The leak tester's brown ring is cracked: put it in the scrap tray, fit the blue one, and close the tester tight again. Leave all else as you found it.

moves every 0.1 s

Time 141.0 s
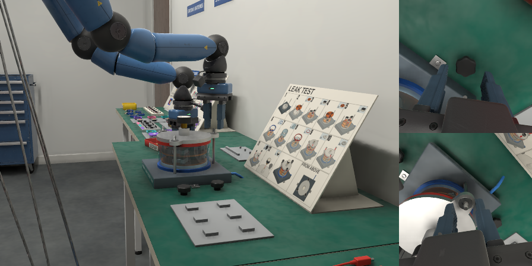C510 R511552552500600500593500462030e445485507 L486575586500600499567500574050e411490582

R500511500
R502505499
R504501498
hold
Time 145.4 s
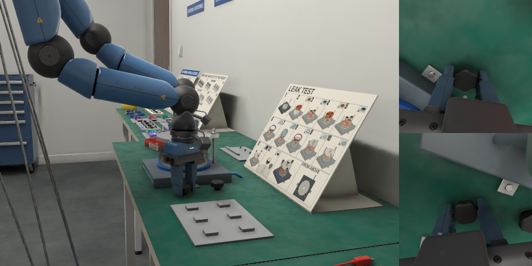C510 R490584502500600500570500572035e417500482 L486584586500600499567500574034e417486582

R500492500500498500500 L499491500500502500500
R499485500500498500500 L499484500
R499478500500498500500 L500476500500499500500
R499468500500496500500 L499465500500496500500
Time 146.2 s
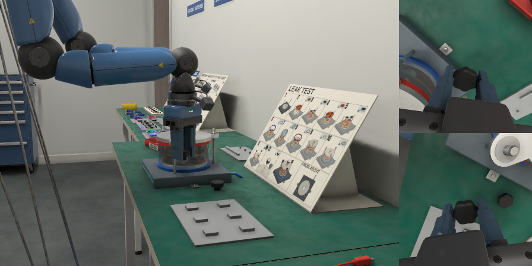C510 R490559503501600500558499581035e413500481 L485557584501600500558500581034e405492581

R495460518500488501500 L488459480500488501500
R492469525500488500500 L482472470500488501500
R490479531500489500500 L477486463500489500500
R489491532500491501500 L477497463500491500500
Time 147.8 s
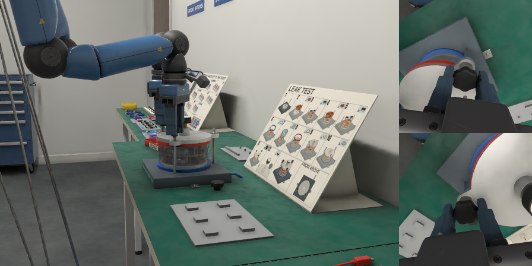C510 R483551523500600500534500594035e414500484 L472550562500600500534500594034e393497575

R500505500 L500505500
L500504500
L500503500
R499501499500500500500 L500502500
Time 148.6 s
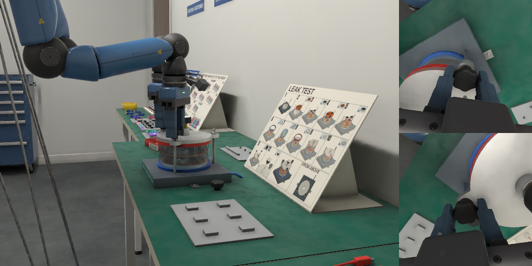C510 R483552523500600500548499588035e414500484 L472552562500600500548500588034e393497575

R500501500500556500500 L500500500500556500500
R500501500500558500500 L500500500500557499500
R500501500500558500500 L501500500500557499500
R500501500500558500500 L501500500500557500500
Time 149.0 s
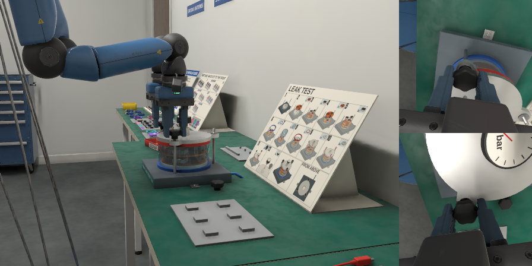C510 R483552523501600500598499521035e414500484 L472552562500600500598500521034e393497575

R500501500500558500500 L501500500500557500500
R501501500500558500500 L501500500500558499500
R501501500500558500500 L501500500500558499500
R501500500500558500500 L501500500500557499500
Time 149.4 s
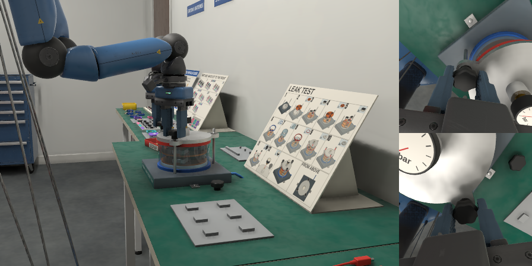C510 R483552523501600500579499439035e413500484 L471552562500600500579500438034e393497575

R501500500500558500500 L502500500500557499500
R502500500500557500500 L502500500500557499500
R502500500501557500500 L502500499500557499500
R502500499501558500500 L502500499500558499500
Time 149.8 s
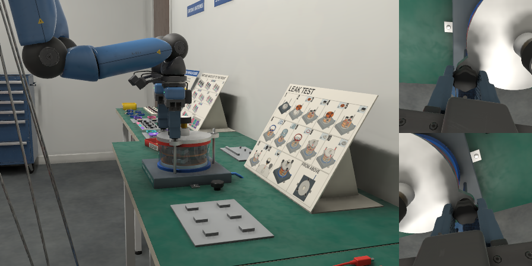C510 R483552524500600500504500400035e414500484 L471552562500600500504500400034e393497575

R502500499500558500500 L502500499500557499500
R502500499500558500500 L502500499500557499500
R502500499500558500500 L502499499500557500500
R502500498500558500500 L502499499500557500500
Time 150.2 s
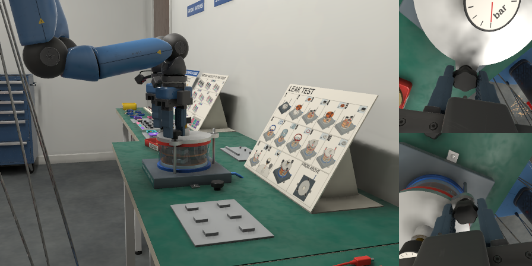C510 R483552524500600500426500433035e414500484 L471552562500600500426500433034e393497575

R502500498500558500500 L502499499500558499500
R502500498500558500500 L501499498500557499500
R501500498500557500500 L501499498500557500500
R501500498500558500500 L501499498500558500500
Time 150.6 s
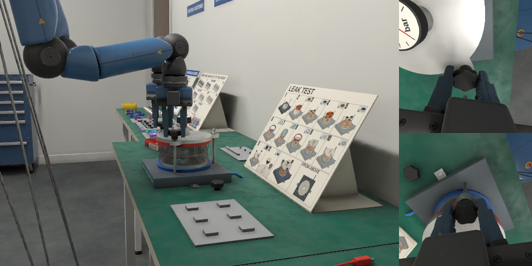C510 R483553524500600500401500513035e414500484 L472552562500600500401500514034e393497575

R501500498500558500500 L501499498500557500500
R500500498500554500510 L501499498500553500510
R500500498500533500506 L501499498500533500507
R500500498500511500500
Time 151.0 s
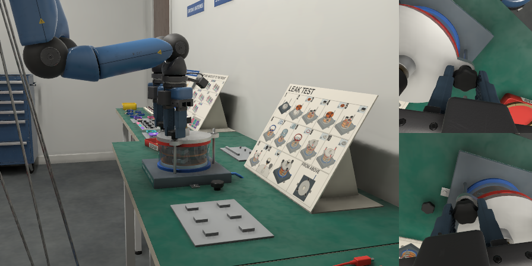C510 R483553524500600500434500575035e414500484 L472552562500600500434500575038e393497575

hold
R500500498500496500500 L499500500500495500500
R500499500500476500500 L499500500500475500500
R500499500500454500500 L499500500500454500500
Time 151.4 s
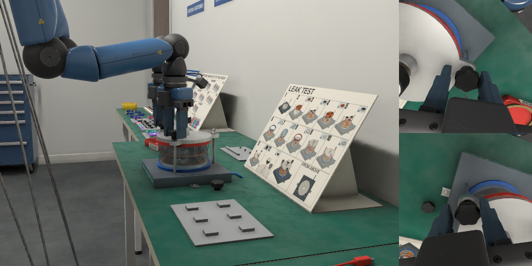C510 R483553523500600500424500565041e414500484 L472552561500600500424500565041e393497575

R500500501500444500500 L500500501500445500500
R500500500500443500500 L500500501500443500500
R500500500500443500500 L500500500500443500500
R500500500500443500500 L500500499500443500500
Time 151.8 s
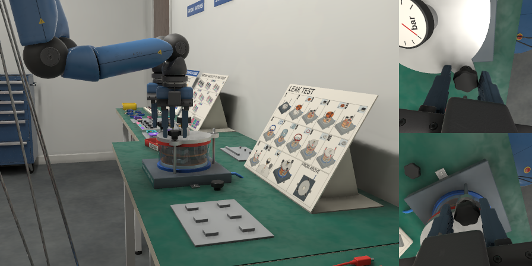C510 R483553523500600500401500485041e414500484 L472552562500600500401500485041e393497575

R500499500500443500500 L500499499500443500500
R500499500500443500500 L500499500500443500500
R499500500500443500500 L500500500500443500500
R499500500500443500500 L499500500500443500500
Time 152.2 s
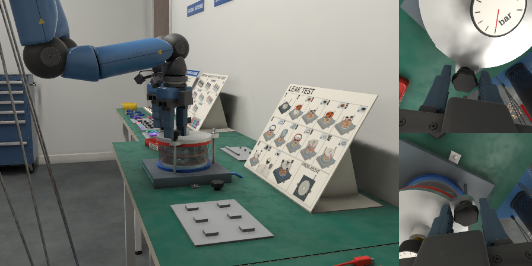C510 R483553523500600500448500415041e414500484 L472552562500600500448500415041e393497575

R500500500500443500500 L499500500500443500500
R500500500500443500500 L500500500500443500500
R500500500500443500500 L500500500500443499500
R500499500500443500500 L500499500500443499500
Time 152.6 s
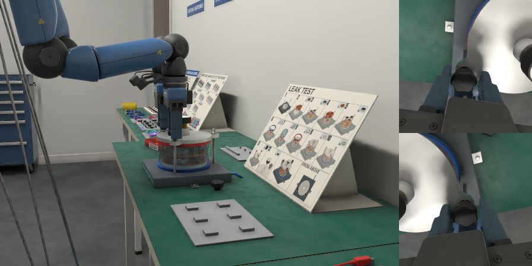C510 R483553523500600500532500405041e414500484 L472552562500600500532500405041e393497575

R500499500500443500500 L500499500499443500500
R500500500500443500500 L500500500499443500500
R500500500500443500500 L500500500500443500500
R500500500500444500500 L500500500500444500500
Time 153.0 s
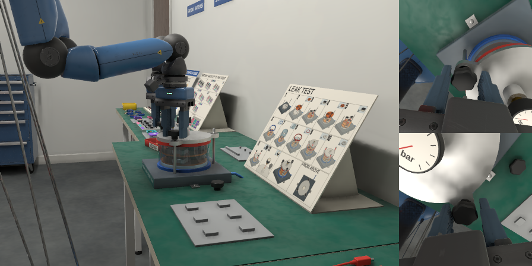C510 R483553523500600500593500463041e414500484 L472552562500600500593500463041e393497575

R500500500500443500500 L500500500500443500500
R500500500500443500500 L499500500500443500500
R500499500500443500500 L499499500500443500500
R499499500500443499500 L500499500500443500500
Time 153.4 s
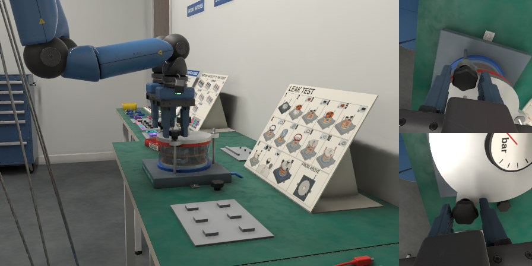C510 R483553523500600500588500547041e414500484 L472552562500600500588500547041e393497575

R499500500500443499500 L500500500500443500500
R500500500500447500483 L500500500500447500482
R500500500500466500500 L500500500500466500500
R500500500500488500500
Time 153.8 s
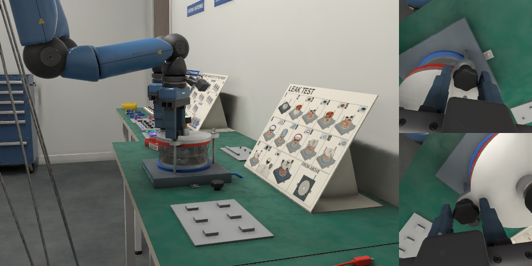C510 R483553523500600500535500594039e414500484 L472552562500600500535500594041e393497575

hold
L499500500500500500500
R500499499500500500500
hold
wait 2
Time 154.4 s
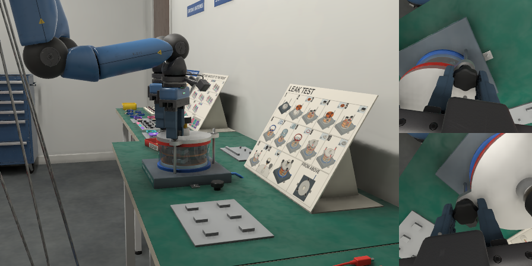C510 R483553524500600500534500594035e414500484 L472552562500600500534500594034e393497575

R500500499500524500500 L500500500500524500500
R500500499500549500500 L500500500500549500500
R500500499500557500500 L500500500500556499500
R500500500500558500500 L500500500500557500500
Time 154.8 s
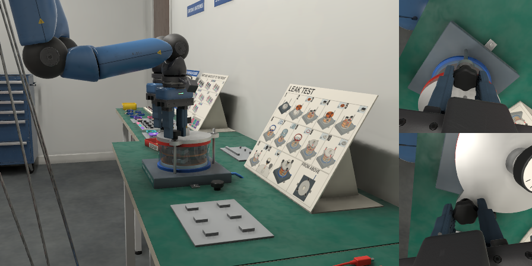C510 R483553523500600500579499561035e414500484 L472552562500600500580500560034e393497575

R500500500500558500500 L500500500500557500500
R500500500500558500500 L500500500500557500500
R500500500500557500500 L501500500500557500500
R501500500500557500500 L501500501500557499500
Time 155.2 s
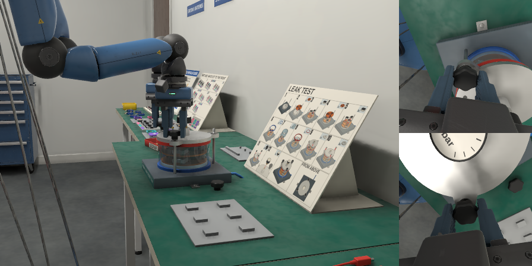C510 R483553523501600500598499478035e414500484 L472552561500600500598500478034e393497575

R501500500500558500500 L501500501500558499500
R501500500500557500500 L502500500500558500500
R501500500500557500500 L502500500500557500500
R502500500500558500500 L502500500500557499500
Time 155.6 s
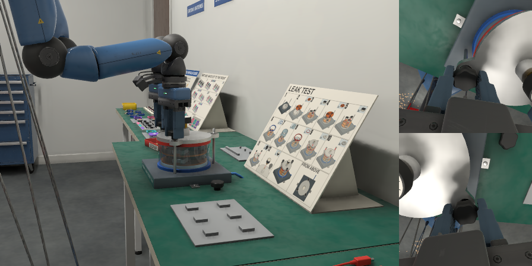C510 R483553523500600500546500411035e414500484 L471552562500600500546500411034e393497575

R502500500500557500500 L502500500500557499500
R502500499500557500500 L503500500500558499500
R502500499500558500500 L503500499500558500500
R502500499500558500500 L503500499500557500500
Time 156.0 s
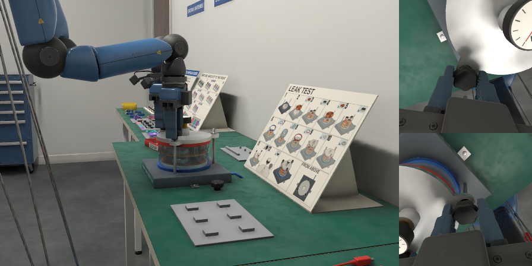C510 R483553524500600500461500408035e414500484 L471552562500600500461500408034e393497575

R502500499500557500500 L502500499500557499500
R502500498500557500500 L502500498499557499500
R502500498500557500500 L502500498500557500500
R501500498500557500500 L502500498500557500500
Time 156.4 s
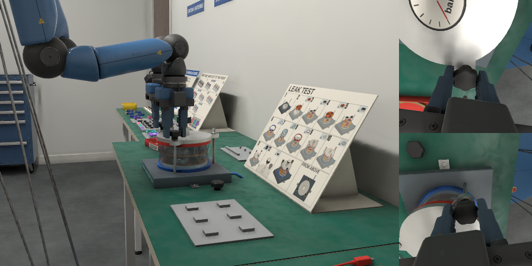C510 R483553524500600500404500470035e414500484 L472553562500600500404500470034e393497575

R501500498500557500500 L502500498500558500500
R501500498500558500500 L501500498500558500500
R501500498500558500500 L501500498500557500500
R500500498500553500510 L501500498500553500510
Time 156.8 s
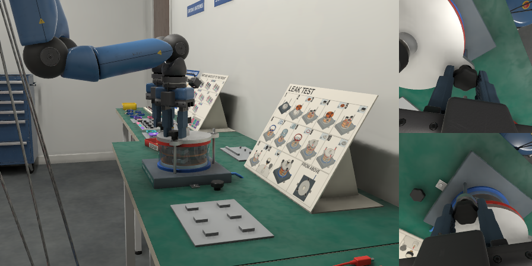C510 R483553524500600500416500555035e414500484 L472553562500600500416500554034e393497575

R500499498500533500506 L500500498500533500507
hold
hold
R500500499500495500500 L500499498500495500500
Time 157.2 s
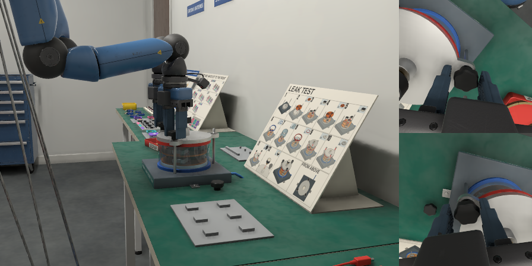C510 R483553523500600500435500576041e414500484 L472553562500600500435500576041e393497575

R500500500500475500500 L500499499500475500500
R500500500500454500500 L500500501500454500500
R500500500500445500500 L500500501499445500500
R499500500500443500500 L500500500499444500500
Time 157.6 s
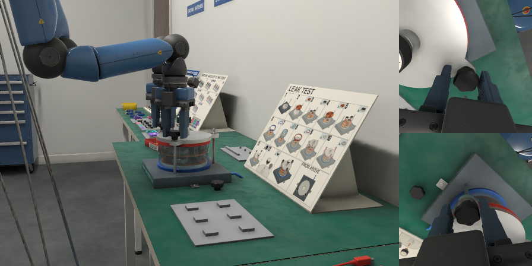C510 R483553523500600500404500529041e414500484 L472553562500600500404500528041e393497575

R499500500500443500500 L500500500500443500500
R500500500500443500500 L499500500500442500500
R500500500500443500500 L499499499500443500500
R500499500500443500500 L500499500500444500500
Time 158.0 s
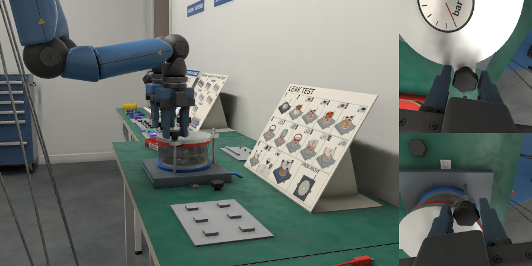C510 R483553523500600500417500445041e414500484 L472553562500600500417500445041e393497575

R500499500500443500500 L500500500500443500500
R500500500500443500500 L500500500500443500500
R500500500500443500500 L500500500500443500500
R500500500500443500500 L500500500499443500500
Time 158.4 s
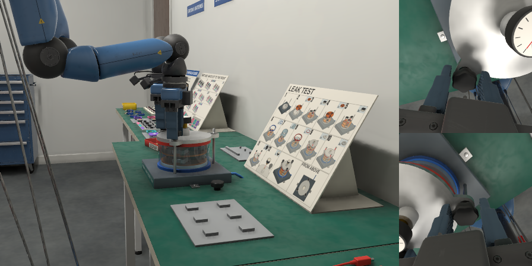C510 R483553523500600500489500401041e414500484 L472553562500600500488500401041e393497575

R500500500500443500500 L500500500499443500500
R500500500500443500500 L500499500500443500500
R500499500500443500500 L500499500500443500500
R500499500500443500500 L500500500500443500500
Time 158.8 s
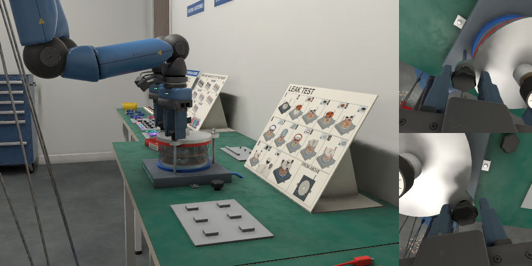C510 R483553523500600500568500427041e414500484 L472552562500600500568500427041e393497575

R499500500500443500500 L500500500500442500500
R499500500500443500500 L500500500500443500500
R500500500500443500500 L499499500500443500500
R500499500500443500500 L499499500500443500500
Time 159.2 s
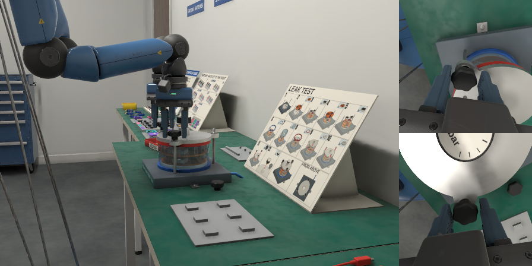C510 R483553523500600500600500505041e414500484 L472552562500600500600500506041e393497575

R500500500500443500500 L500500500500443499500
R500500500500443500500 L500500500500443499500
R500500500500443499500 L500500500499443500500
R500499500500447499482 L500500500499447500482
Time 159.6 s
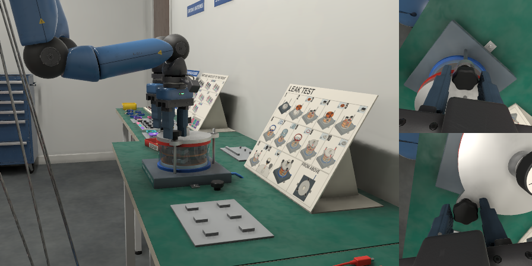C510 R483553523500600500560500580041e414500484 L472553562500600500560500580041e393497575

R500499500500467500500 L500500500500467500500
R500500500500488500500 L499500500500488500500
hold
hold
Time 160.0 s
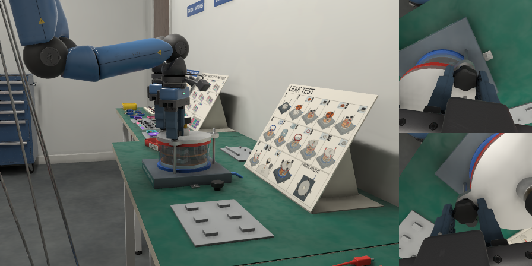C510 R484553523501600500534500594035e414500484 L472553562500600500533500594034e393497575

hold
hold
R499500499500524500500 L500499499500525500500
R499500500500548500500 L500500499500549500500
R499500500500556500500 L500500500500556500500
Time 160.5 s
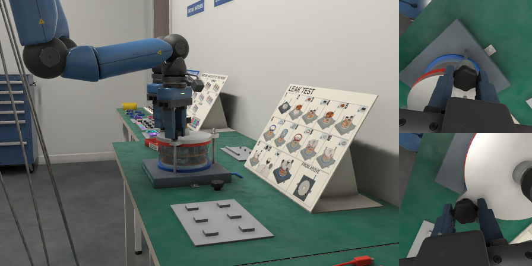C510 R483553523501600500565500576035e414500484 L472553562500600500565500576034e393497575

R499500500501557500500 L500500500500557500500
R500500500500558500500 L500500500500557500500
R500500500500557500500 L501500500500557500500
R500500501501557500500 L501500500500557499500
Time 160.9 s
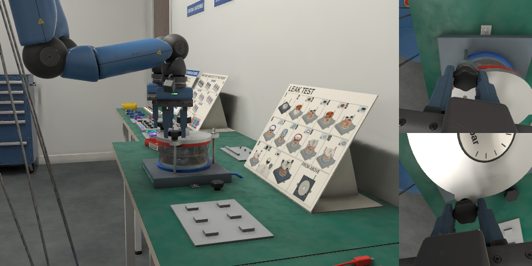C510 R483553523500600500600500500035e414500484 L472553562500600500600500500034e393497575

R501500501500558500500 L501500500500558499500
R501500501500557500500 L501500500500557499500
R501500500501557500500 L502500500500557499500
R502500500500557500500 L502500500500557499500
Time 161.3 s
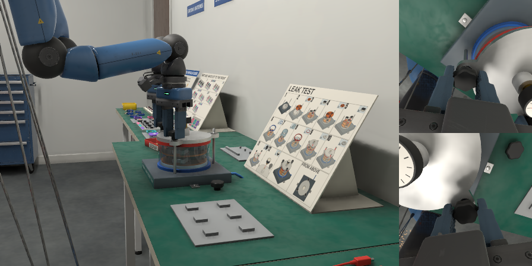C510 R483553523500600500564500423035e413500484 L471553562500600500564500423034e393497575

R502500500500557500500 L502500500500557499500
R502500500500557500500 L502500500500557499500
R502500499500557500500 L502500499500557499500
R502500499500557500500 L502500499500557500500
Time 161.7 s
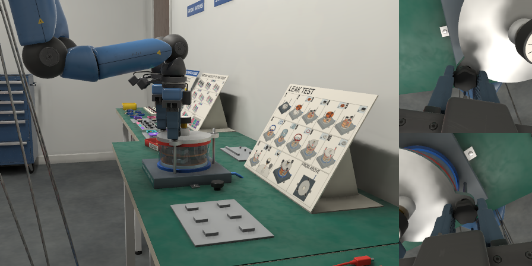C510 R483553524500600500483500402035e414500484 L471553562500600500482500402034e393497575

R502500499500558500500 L502500499500558500500
R502500499500558500500 L502500499500557500500
R502500498500558500500 L502500499500557500500
R502500498500557500500 L502500498500557500500
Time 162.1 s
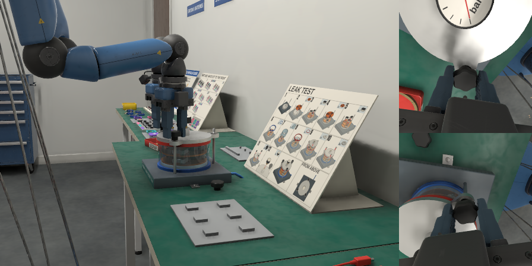C510 R483553524500600500413500451035e414500484 L471553562500600500413500450034e393497575

R502500498500557500500 L502500498500558500500
R501500497500557500500 L501500498500558500500
R501500497500557500500 L501500498500557500500
R501500497500558500500 L501500498500557500500
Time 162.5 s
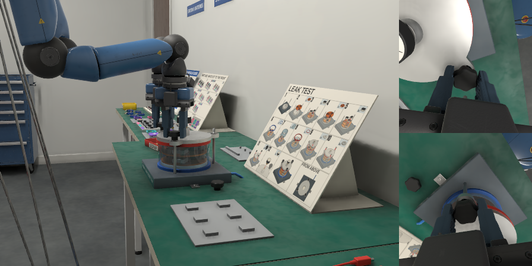C510 R483553524500600500406500535035e414500484 L472553562500600500406500535034e393497575

R500500497500553500510 L501500498500553500510
R500500497500533500506 L500499498500533500507
hold
hold
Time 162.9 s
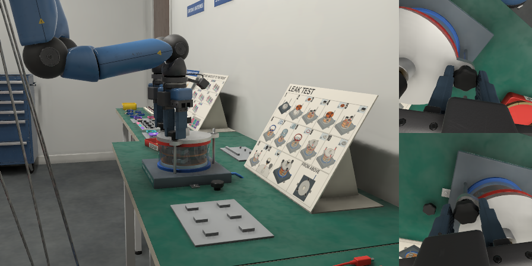C510 R483553524501600500435500576045e413500484 L472553562500600500435500576039e393497575

R500500499500496501500 L500500499500495500500
R500500500500476500500 L500500500500475500500
R500499501500454500500 L500500501500454500500
R499499501500444500500 L499500500499445500500
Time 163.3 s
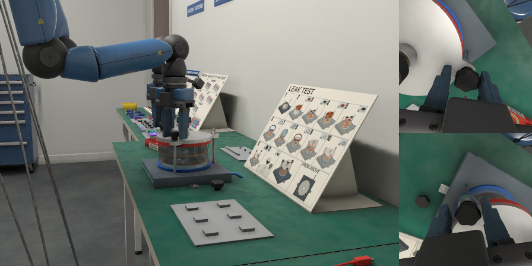C510 R483553523500600500412500548041e414500484 L472553561500600500412500548041e393497575

R500500500500443500500 L499500500499444500500
R500500500500443500500 L500500500500443500500
R500500500500443500500 L500500500500443500500
R500500499500443500500 L500499499500443500500
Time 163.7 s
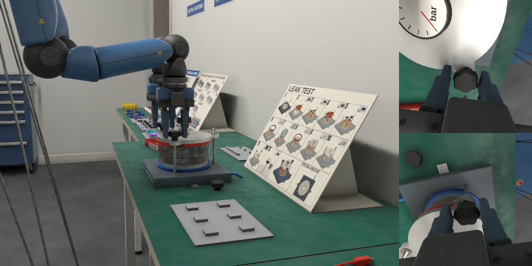C510 R483553523500600500407500464041e414500484 L472553562501600500407501464041e393497575

R500500500500444500500 L500499500500443501500
R499499500500443500500 L500500500500443500500
R500499500500443500500 L500500500500443500500
R500500500500443500500 L499500500499443500500
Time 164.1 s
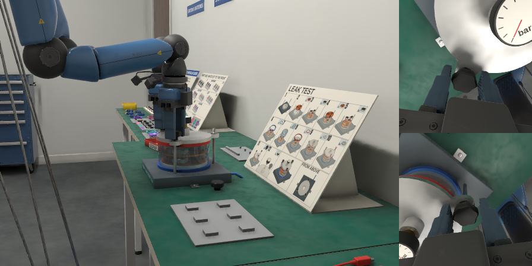C510 R483553523500600500467500406041e414500484 L472553562500600500467500406041e393497575

R500500500500443500500 L500500500499443500500
R500500500500443500500 L500500500500443500500
R500500500500443500500 L500499500500443500500
R500500500500443500500 L500499500500443500500
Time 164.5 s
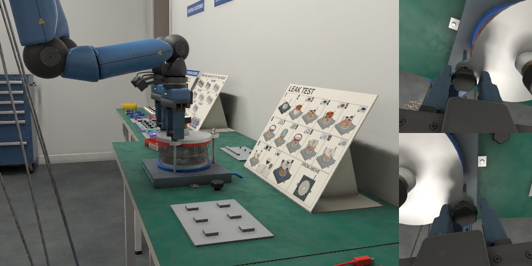C510 R483553523500600500551500414041e414500484 L472553562500600500551500414041e393497575

R499499500500443500500 L500500500500443500500
R499499500500443500500 L500500500500443500500
R500500500500443500500 L499500500500443500500
R500500500500443500500 L499500500500443500500
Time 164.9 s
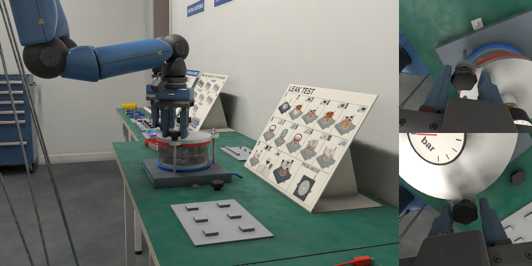C510 R483553523500600500599500484041e414500484 L472553562500600500599500484041e393497575

R500500500500443500500 L500500500500443500500
R500500500500443500500 L500499500500443500500
R500500500500443500500 L500499500500443500500
R500499500500443499500 L500500500500443499500
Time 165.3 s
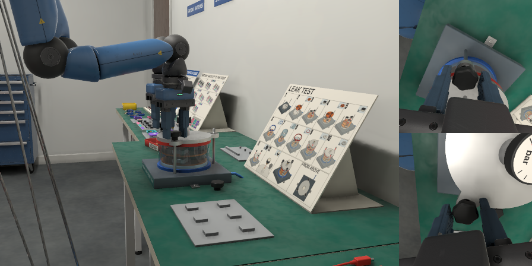C510 R483553523500600500576500565041e414500484 L472553562500600500576500565041e393497575

R500499500501447499482 L500500500500447499482
R499500500500467500500 L500500500500467500500
R499500500500488500500 L500500500500488500500
R500500500
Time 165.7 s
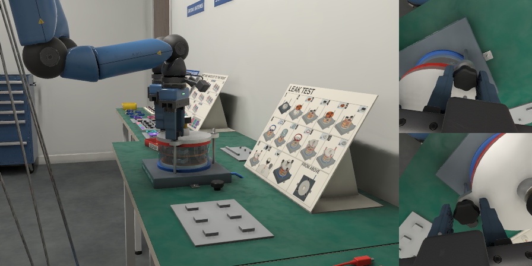C510 R483553523501600500534500594041e414500484 L472553562500600500534500594034e393497575

hold
hold
hold
hold
R500500499500524500500 L499500500500524500500
